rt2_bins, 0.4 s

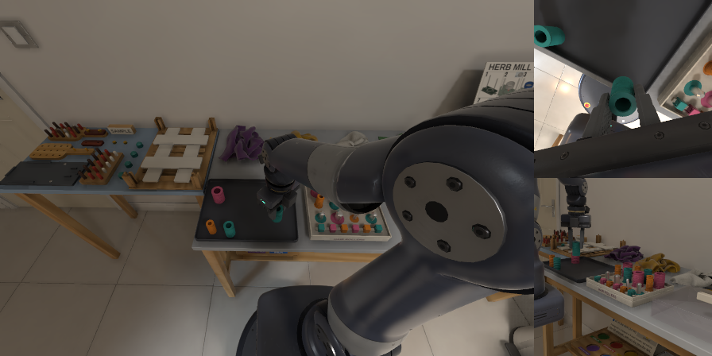R 343 124 937, 0 1 -100, 71 -70 0, 31. Base. Head 0 50. Camera 17 154 1472, 64 0 -77, 0 -100 0

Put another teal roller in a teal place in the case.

0 136 54 129 127 128 123 197 128 128 128 128 128
